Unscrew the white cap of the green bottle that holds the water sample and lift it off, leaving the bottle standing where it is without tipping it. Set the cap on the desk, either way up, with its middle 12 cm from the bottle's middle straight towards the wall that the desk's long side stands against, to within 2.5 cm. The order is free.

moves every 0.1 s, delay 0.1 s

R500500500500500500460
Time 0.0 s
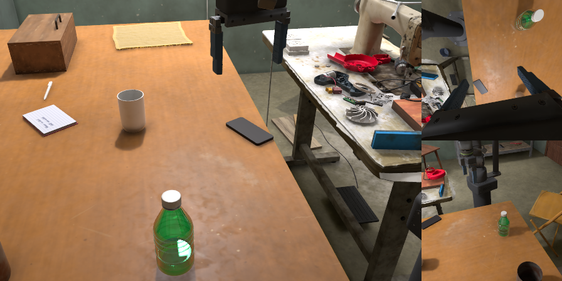C532 R517571424500600500409500459110

R496504495500504500460
R489511487500511500460
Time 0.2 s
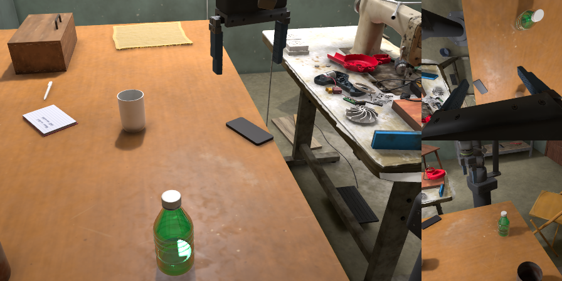C532 R517571424500600500409500460110

R480519476500520500500
R472527466500528500500
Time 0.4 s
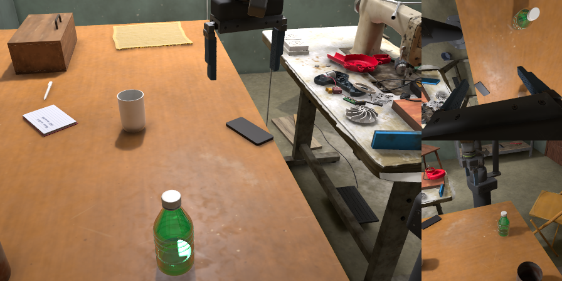C532 R514574420500600500405500469102

R467531461500533500471
R465532460500534501500
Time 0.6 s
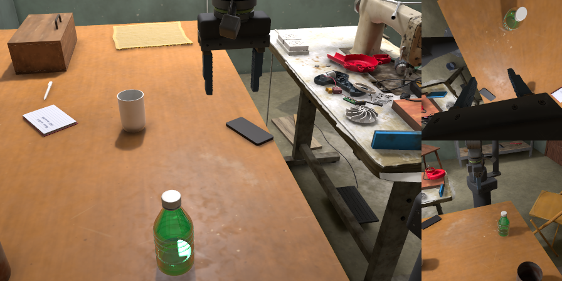C532 R508580412500600500400500491063

R466532460500534501500
R466532459499534501500
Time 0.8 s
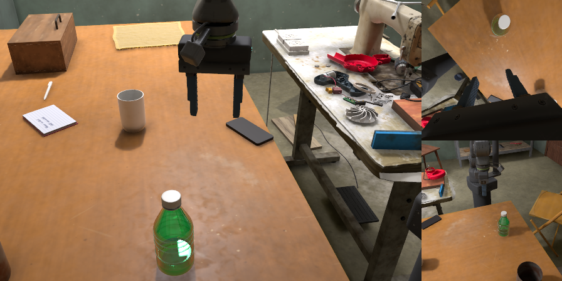C532 R500587404500600501401500516062

R468530462499533501500
R471527466500530500500
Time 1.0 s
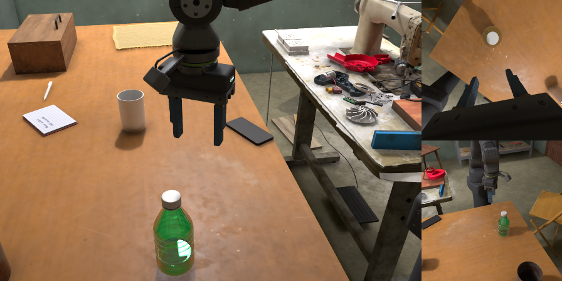C532 R493594395500600500408500540062

R476522472500524500500
R483516480499517501500
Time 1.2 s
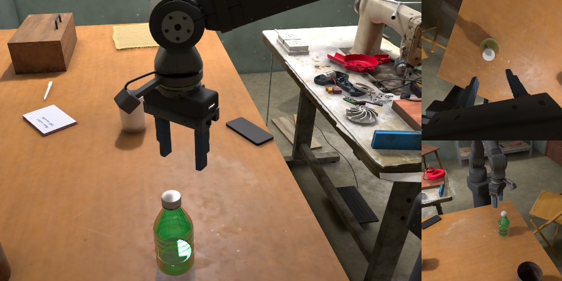C532 R488600388501600501419500558062

R490509488499510501500
hold
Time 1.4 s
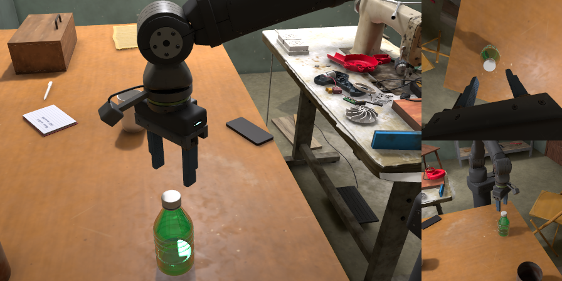C532 R485602384500600500426500567062

R499500499500501500500
hold
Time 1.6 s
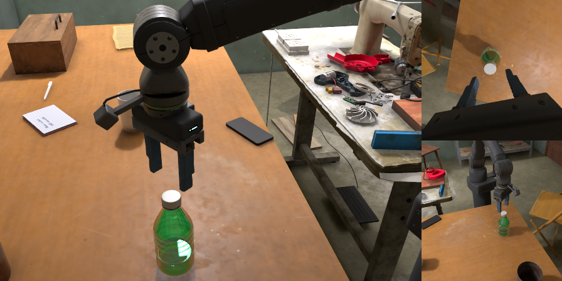C532 R484603384500600500427500568062

R500500500
R500504498
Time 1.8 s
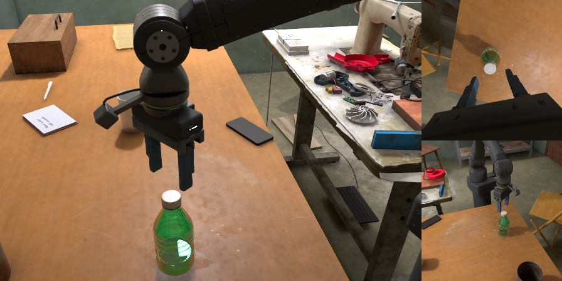C532 R484603384500600500427500568062

R499510496
R499516496
